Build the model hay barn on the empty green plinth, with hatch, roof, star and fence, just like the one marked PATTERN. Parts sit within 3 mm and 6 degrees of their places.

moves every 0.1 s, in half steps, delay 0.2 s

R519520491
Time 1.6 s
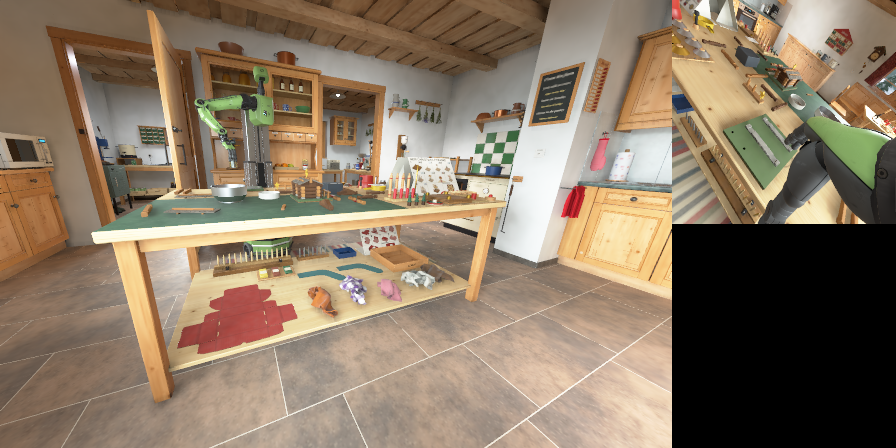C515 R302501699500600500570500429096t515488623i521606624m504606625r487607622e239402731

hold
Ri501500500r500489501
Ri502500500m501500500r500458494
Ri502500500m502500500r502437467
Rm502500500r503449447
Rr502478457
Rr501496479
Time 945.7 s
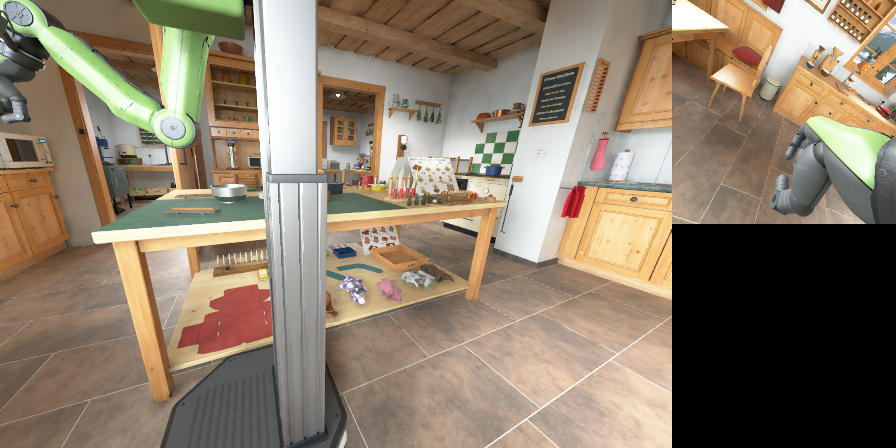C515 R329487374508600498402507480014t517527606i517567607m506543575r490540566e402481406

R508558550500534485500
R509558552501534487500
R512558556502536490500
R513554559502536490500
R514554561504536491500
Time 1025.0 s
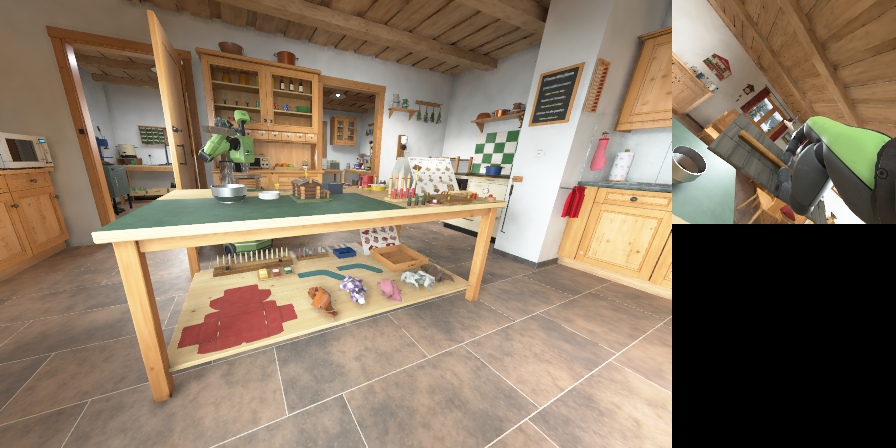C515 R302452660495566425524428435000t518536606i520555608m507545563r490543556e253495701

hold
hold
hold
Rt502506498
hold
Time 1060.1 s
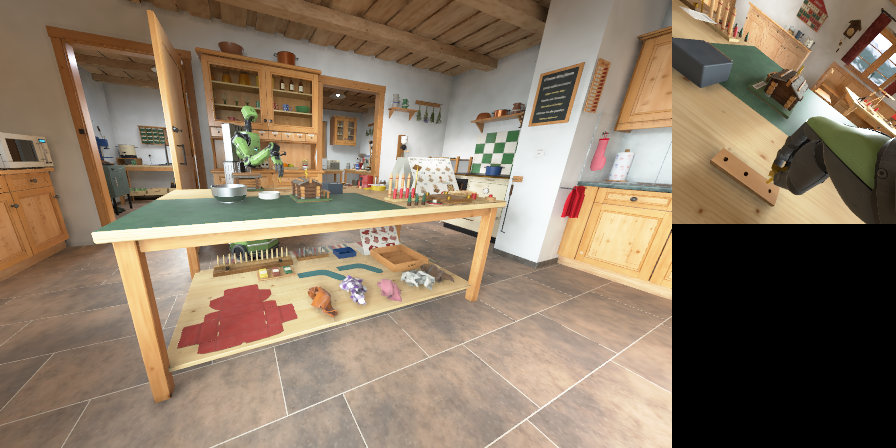C515 R403522667501600497547497412004t515537624i524555625m506556625r490542556e335506722

R535452597495474496500
R529452596495476496500
R522452598495476496500
R516452597495476496500
R509458587495478496500
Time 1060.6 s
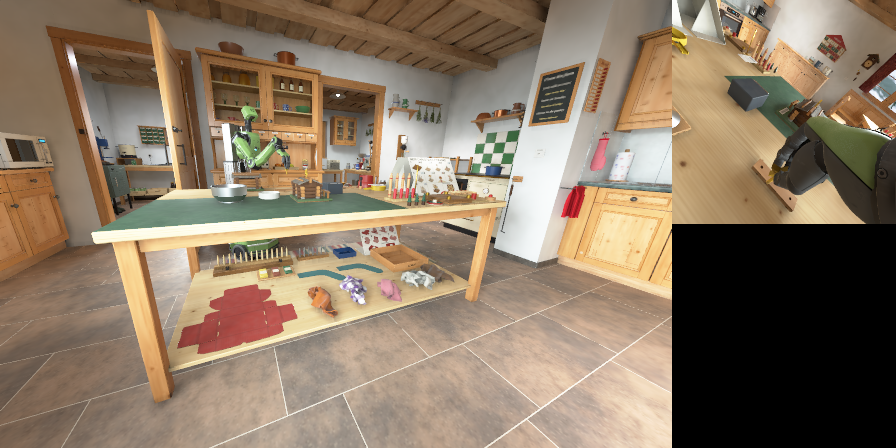C515 R409510688505600493564492424003t515537624i524555625m506556625r490542556e338509728

R504466574497482497500
R504478554499488497500
R503486537499492497500
R506496520
R507500510500498500500
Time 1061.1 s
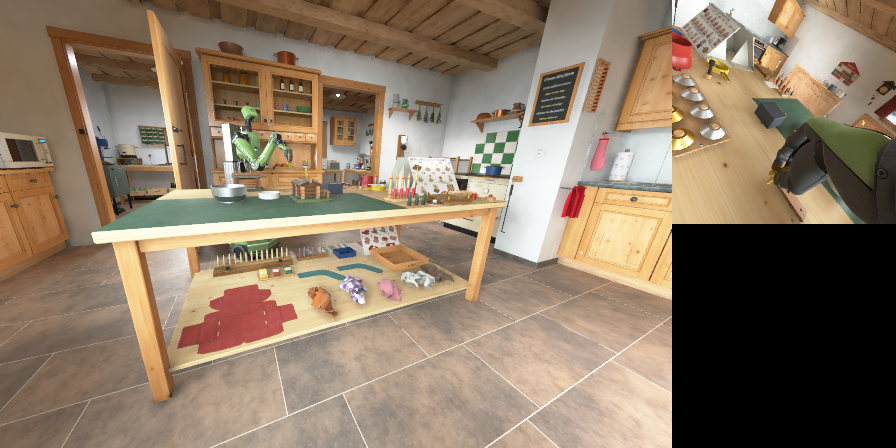C515 R409500707511599491576486437003t515537624i524555625m506556625r490542556e341512736

hold
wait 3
R508502506
hold
hold
hold
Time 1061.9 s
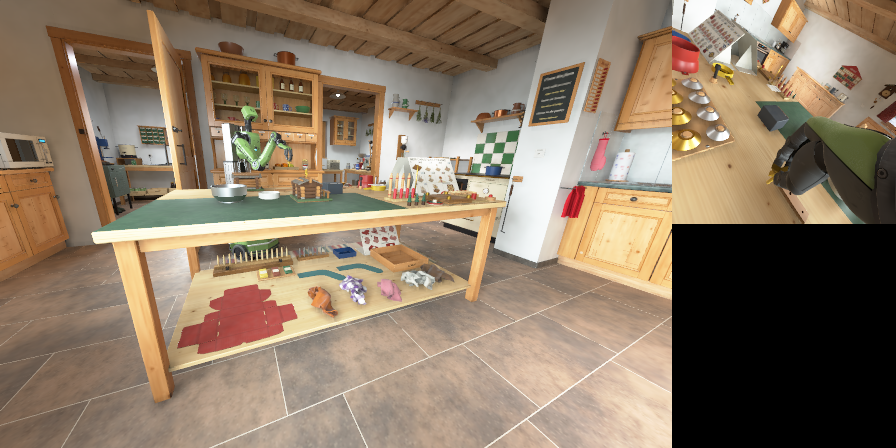C515 R409498709511599491577485438003t515537624i524555625m506556625r490542556e342512737

B500500497
B500500486
B500500471
R504504502 B500500455
Rt503514495i497492497r499501500 B500500443
R504504500 B500500434
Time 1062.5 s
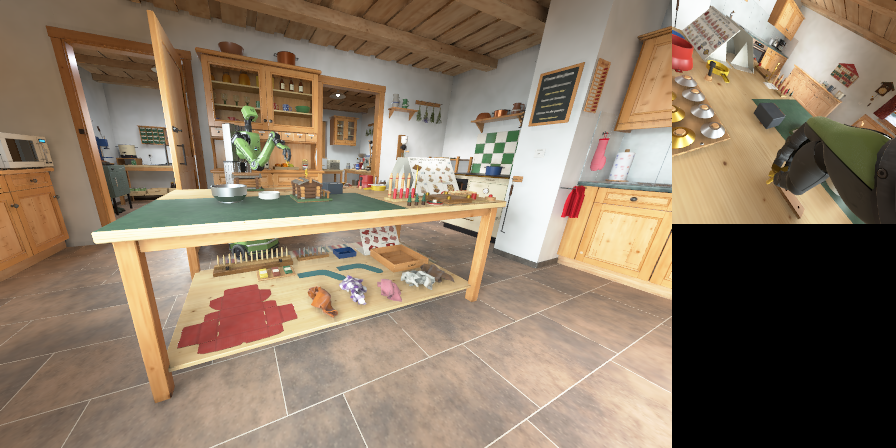C515 R405498705511599491575486435003t515537624i524555625m506556625r490542556e339512735

B500500428
B500500425
B500500425
R506502501 B500500430
B501500438
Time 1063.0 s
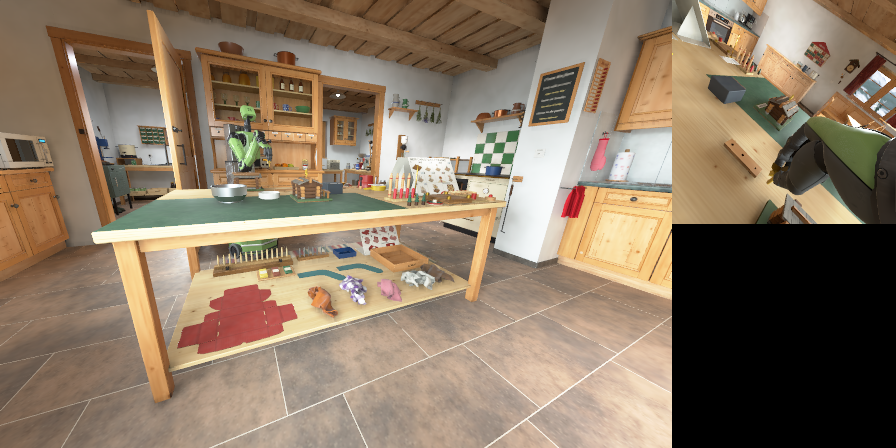C515 R369499677508599488555485418003t516537624i523555626m506555625r489543556e311512723

R508502501 B502500449
R511504500 B501500462
R511504500 B500500476
hold
R511502500
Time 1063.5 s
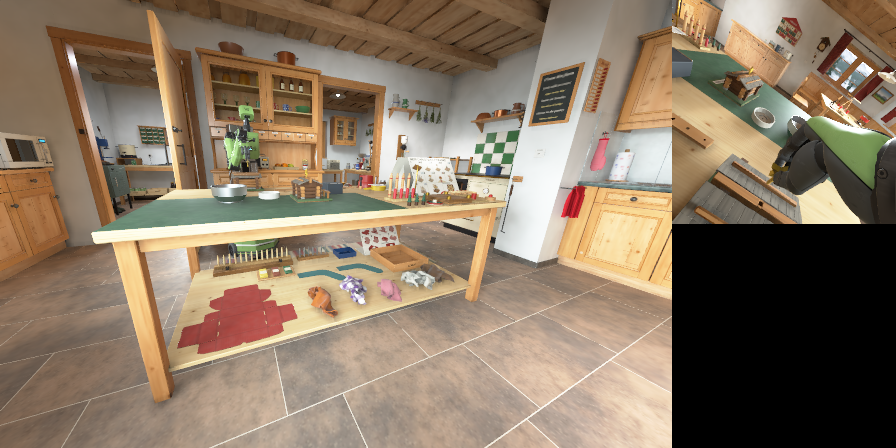C515 R342499664506599487539485409003t516537624i523555626m506555625r489543556e296512720

hold
R511504500
hold
hold
Rt501513495i499492497
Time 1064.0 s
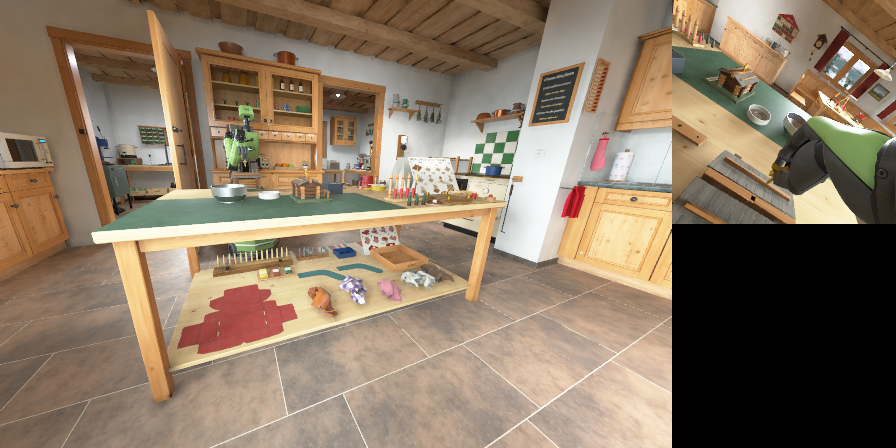C515 R340498663506599487538486409003t516537624i523555626m506555625r489543556e294512720

hold
hold
R513512501504500502500
R517522501507500503500
R517530501512500508500
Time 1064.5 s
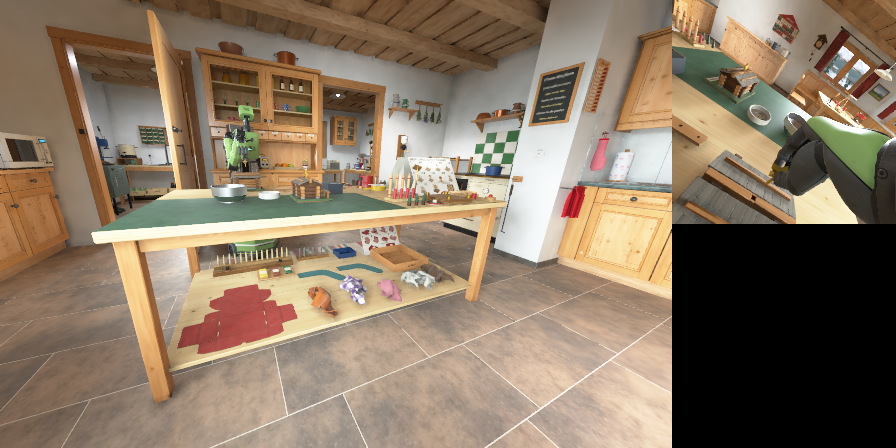C515 R340498664506599487538486409003t515537624i524555625m506555625r489543556e294512720

R514534502514500508500
R513532501512502508500
R511524500508502506500
R509512500
hold
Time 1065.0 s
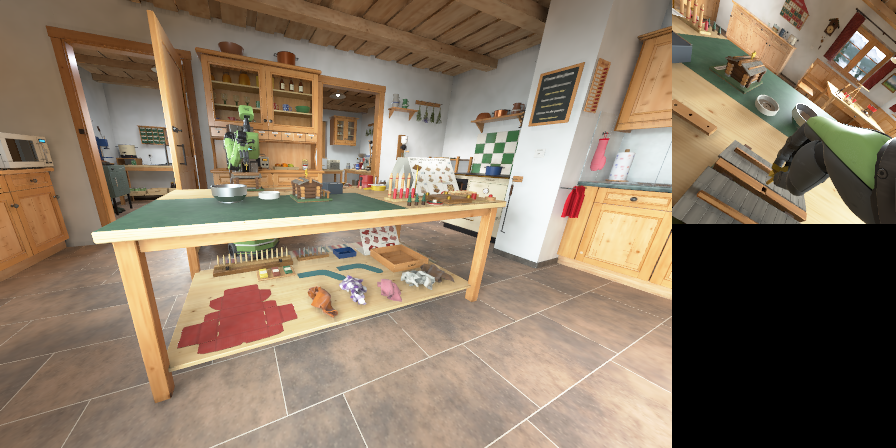C515 R341505664501600497538496408003t515537624i524555625m506555625r489543556e296512721

R509504500500500500500
hold
hold
hold
R510502502
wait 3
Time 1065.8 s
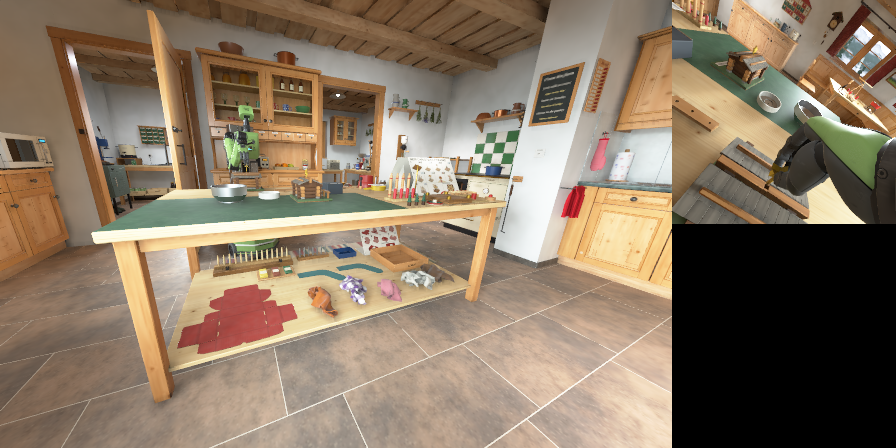C515 R341507665500600498538499408003t515537624i524555625m506555625r489543556e296512721

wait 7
R504506502
R499508502499502502500
R502510501
hold
R509506500
hold
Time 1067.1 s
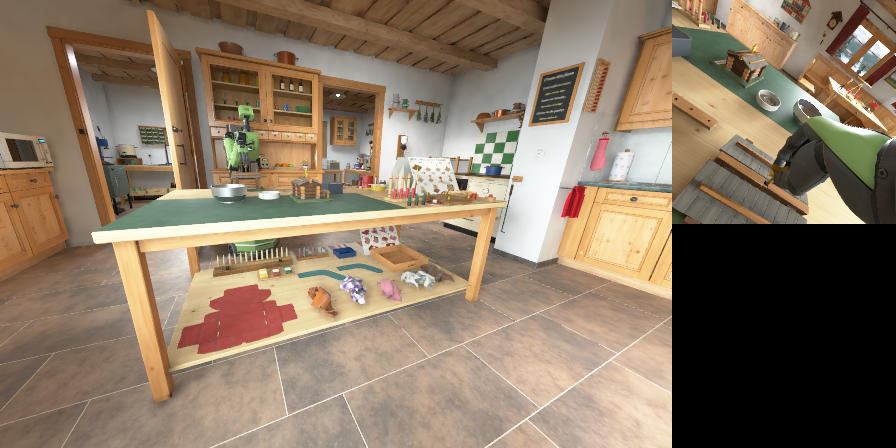C515 R340508665499600498538498407003t515537624i524555625m506555625r489543556e295513721

hold
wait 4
R511506500498500499500
R510508502
R510510502
R511510500
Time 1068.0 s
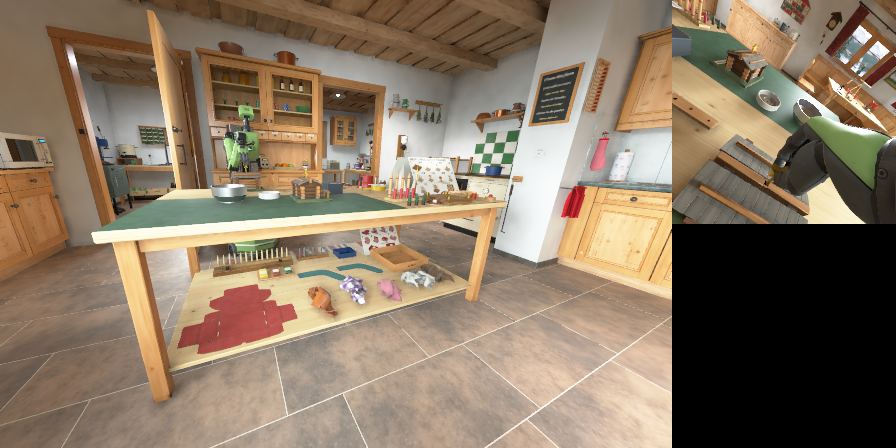C515 R340508665500600497538498407003t515537624i524555625m506555625r489543556e295514722

R509510500
R509510500
hold
hold
hold
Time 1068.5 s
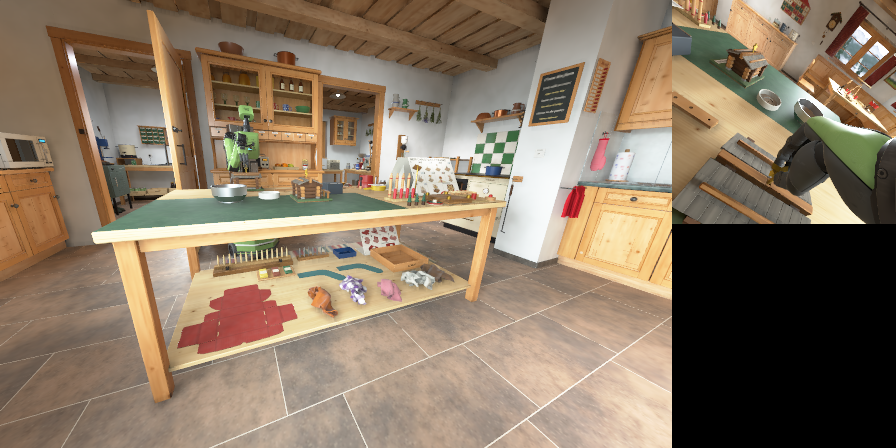C515 R340510665500600497538498407003t515537624i524555625m506555625r489543556e294514722

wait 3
R508508501499502497500
R508512501499504497500
R507514499501504498500
R507512499
R509512500
R509510500
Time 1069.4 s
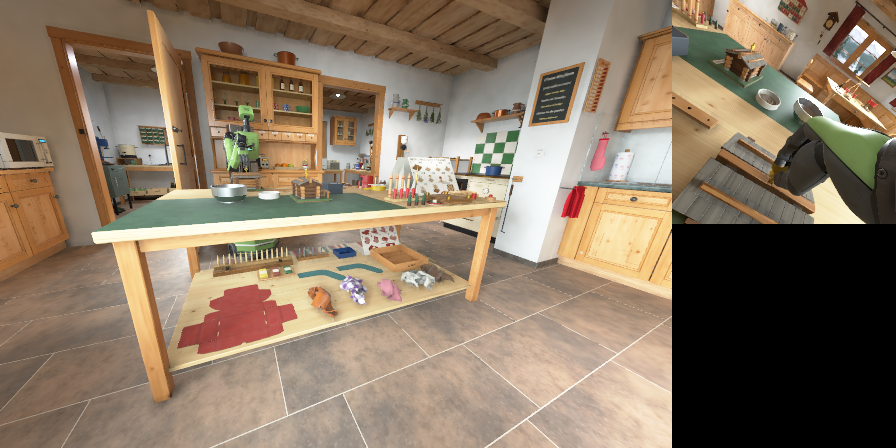C515 R340511665502600497536497407003t515537624i524555625m506555625r489543556e293516723

R509510500
hold
hold
hold
hold
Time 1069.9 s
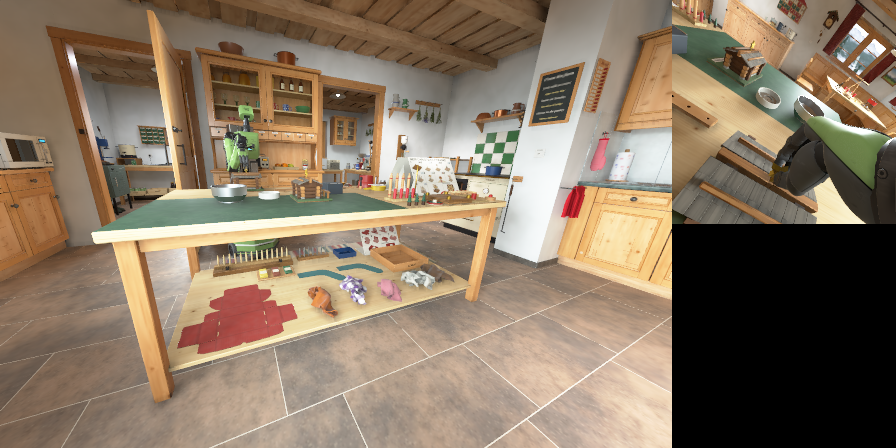C515 R340513665501600497536497407003t515537624i524555625m506555625r489543556e293516723

hold
Rt501506498i499496498m500497498
Rt500501500i500499500m500499500
Rt500499500i500502500m500502500
Rt500498500i500503500m500503500
Rt500497500i500504500m500504500
Rt500494500i500508500m500507500r500499502
Rt500496500i500506500r500499505
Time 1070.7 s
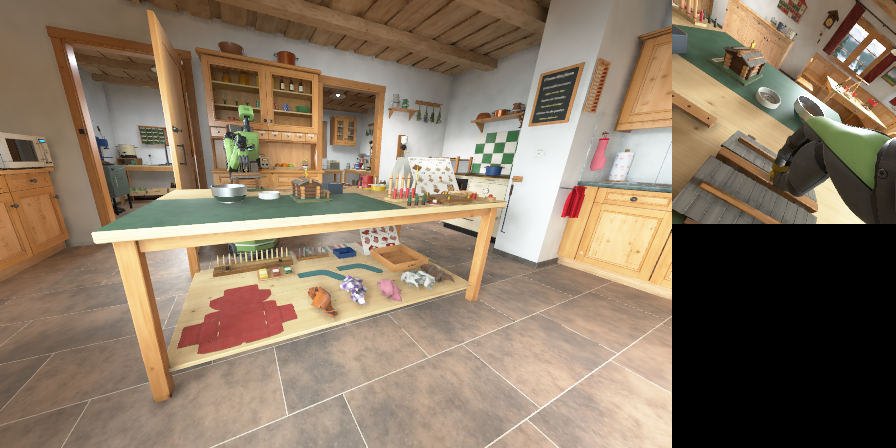C515 R340513665501600497536497407007t515535624i524557625m506557625r489543556e293516723

Rt500497500
Rr501499505
Rr501499505
R510498502r500499504
R510488502r500499503
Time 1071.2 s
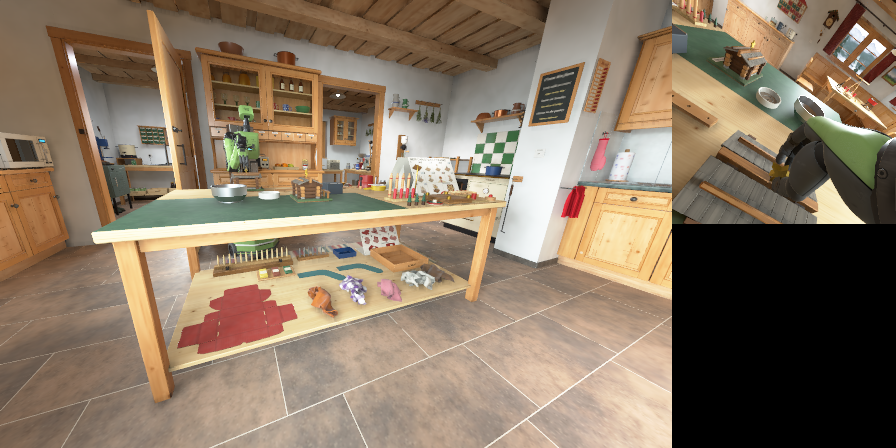C515 R340513665501600497536497407019t515530624i524564625m506564625r490542562e293516723

R511472500
R509454500
R509450500
R509460500
R509476500
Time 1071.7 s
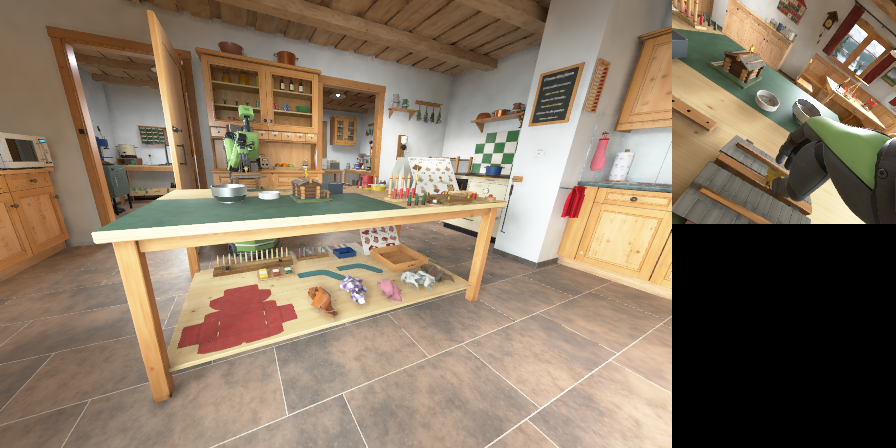C515 R340507665502600497536497407020t515529624i524564625m506564625r490540566e295513721

hold
hold
R508502501
hold
hold
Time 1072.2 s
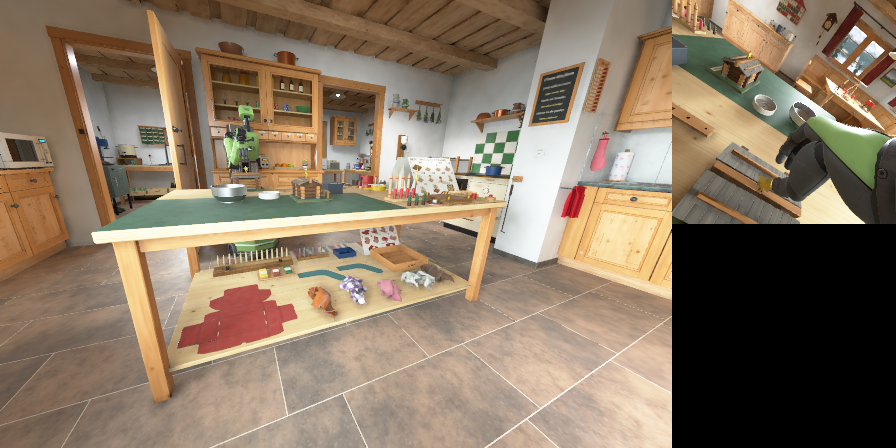C515 R340501665502600498536497407020t515529624i524564625m506564625r490540566e297510719

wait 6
Rt500491500i500509500m500509500
Rt500483500i500517500m500517500
Rt500476500i500524500m500524500
Rt500480500i500519500m500519500
hold
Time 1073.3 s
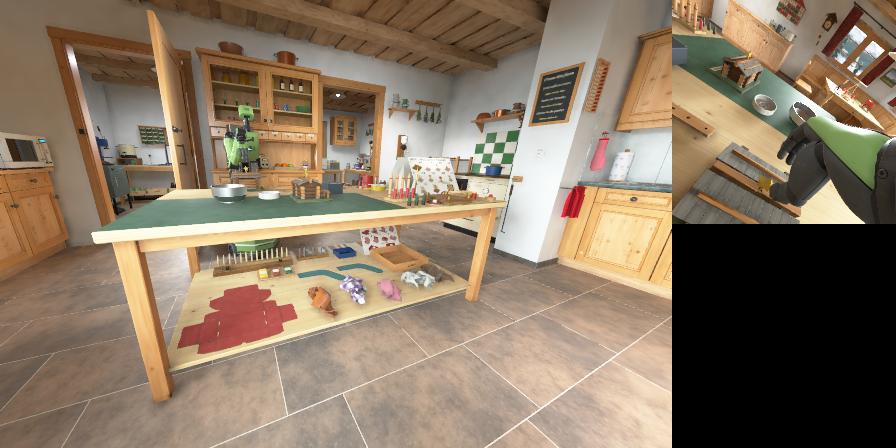C515 R340501665502600498536497407051t515514625i524580626m506580625r490540566e297510719

hold
hold
Ri500501500m500501500
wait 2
R509500500
R509490500e497492501
R509478500e497478503
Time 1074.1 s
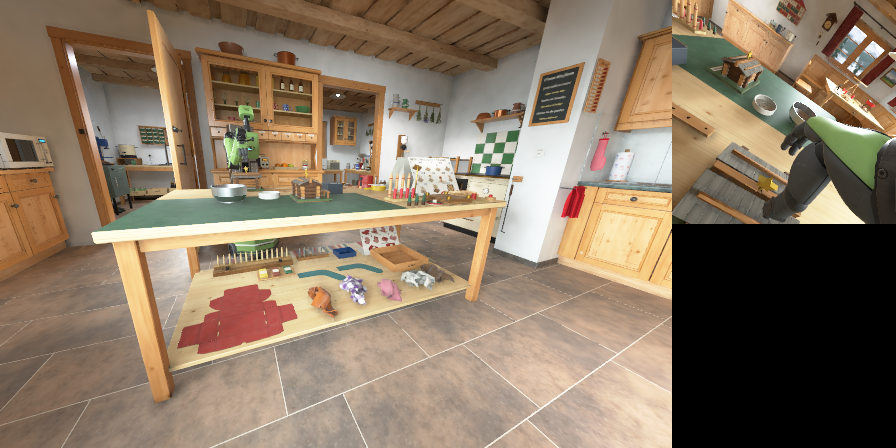C515 R340501665502600498536497407075t515502624i524592626m506592625r490540566e297510719

R509464500e497464503
R511454500e498456499
R511448500e501452498
R511450500e501454498
R509456500e498458499
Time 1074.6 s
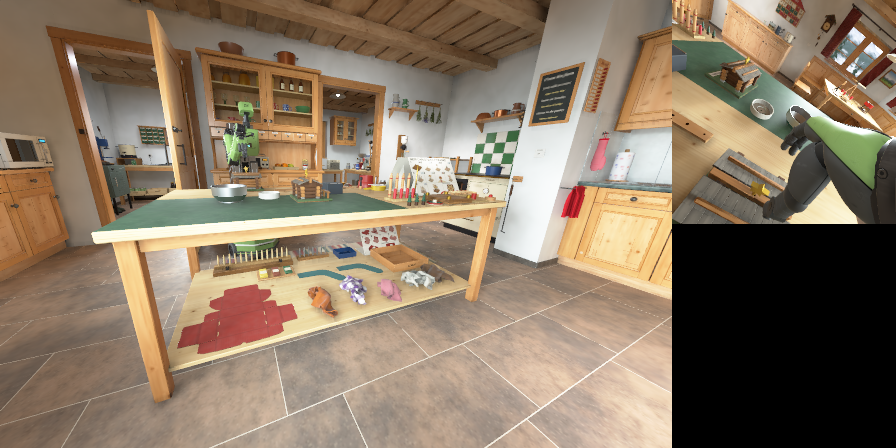C515 R340492665502600497536497407075t515502624i524592626m506592625r490540566e297502719

R508460501e497462501
R509462500e497464503
R511462500e497464503
R511462500e497462503
R511460500e497460503
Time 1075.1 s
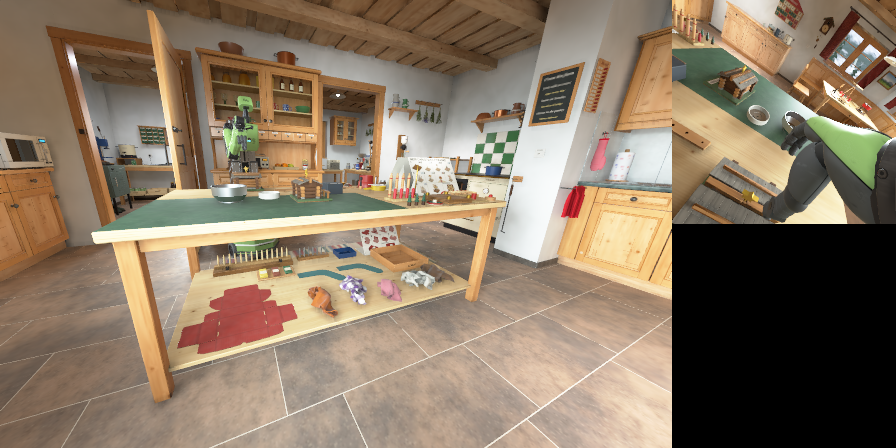C515 R340480665502600497536497407075t515502624i524592626m506592625r490540566e297490718

R511458500e497460503
R509458500e497460503
R509458500e497460503
R511464500e494464504
R511476500e492474507
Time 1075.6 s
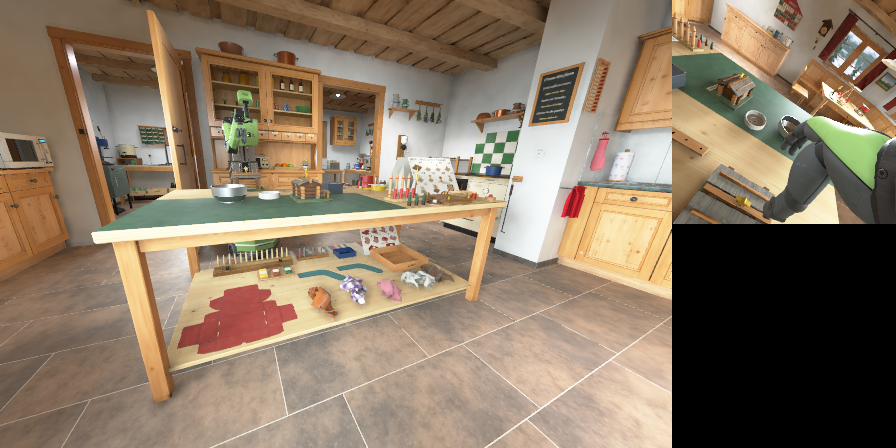C515 R340468665502600497536497407075t515502624i524592626m506592625r490540566e297478718

R511490500
hold
hold
hold
hold
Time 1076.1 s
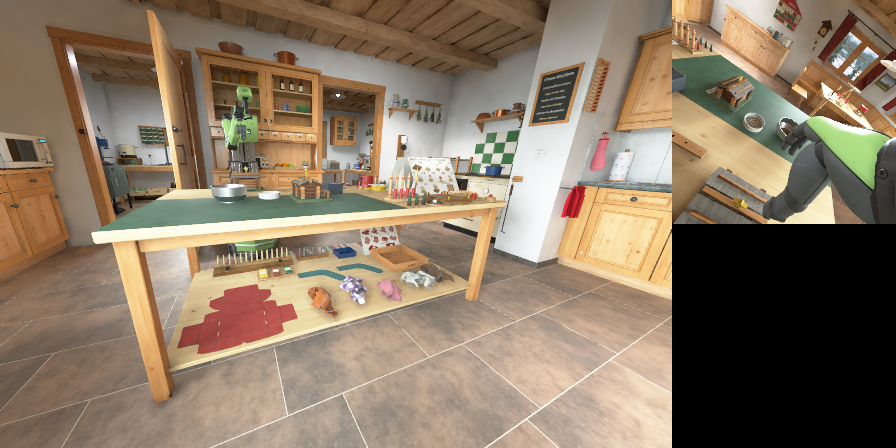C515 R340464665502600498536497407075t515502624i524592626m506592625r490540566e297472719

hold
hold
hold
hold
hold
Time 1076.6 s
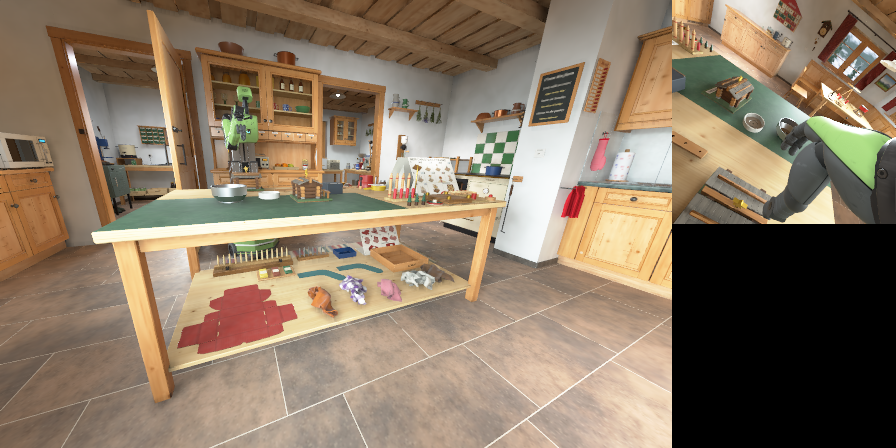C515 R340463665502600497536497407075t515502624i524592626m506592625r490540566e297472719

hold
hold
hold
hold
hold
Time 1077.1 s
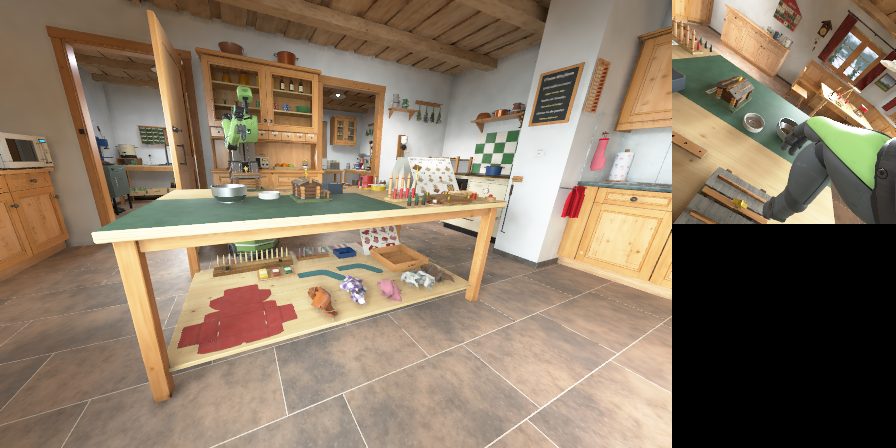C515 R340463665502600498536497407075t515502624i524592626m506592625r490540566e297472719

done
